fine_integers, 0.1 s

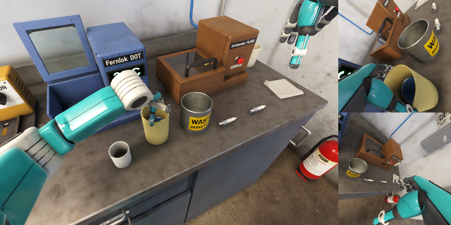R 371 -56 1248, 0 0 -100, 100 0 0, 63, tips 10 -8 81, 14 69 82, 3 70 83, -8 70 80, -19 69 68. L 418 170 1007, 4 -5 -100, -100 -7 -4, 63, tips 10 12 79, 14 -73 81, 2 -72 82, -8 -70 80, -18 -65 69. Camera 106 27 1353, 66 23 -71, 32 -95 0
37128,-5553,124834,-22226,-22198,48,6340,982,-761,8133,1394,6941,8211,259,6984,8272,-829,7005,8028,-1859,6864,6762,41766,17047,100686,22835,-21391,998,6340,1011,1158,7912,1393,-7284,8073,246,-7225,8172,-832,-6988,8042,-1847,-6547,6893

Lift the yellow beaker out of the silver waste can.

37135,-5532,124838,-22229,-22200,35,6340,982,-761,8133,1394,6941,8211,259,6984,8273,-830,7005,8029,-1859,6863,6762,41748,17040,100602,22839,-21389,1009,6340,1111,1526,7756,1397,-7639,7899,246,-7576,7979,-830,-7345,7892,-1847,-6897,6693
